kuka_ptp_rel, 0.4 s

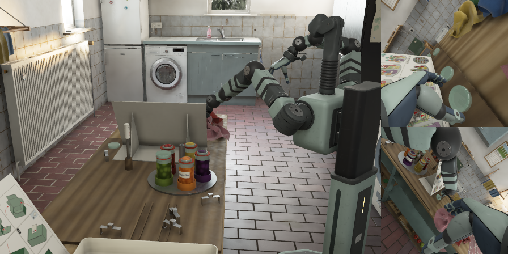R joints 155 40 81 118 58 -36 -39, 353 -60 333, 0 0 -100, 63 78 0, 81, tips 13 -10 103, 18 89 104, 3 90 105, -11 90 102. L joints 126 -14 -3 80 25 -25 49, 623 234 61, 0 1 -100, -62 -79 0, 73, tips 13 3 104, 20 -82 105, 5 -82 105, -8 -34 55. Torso joints 636. Base. Camera -816 1450 720, 73 -61 -31, -64 -77 0

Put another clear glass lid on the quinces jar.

R: PTP_REL {A1 0.03, A2 0.04, A3 0.03, A4 0.06, A5 0.01, A6 -0.01, A7 0.04}
L: PTP_REL {A1 -3.73, A2 0.48, A3 -0.11, A4 -1.53, A5 0.06, A6 1.86, A7 0.78}
L: GRIP(72.6)
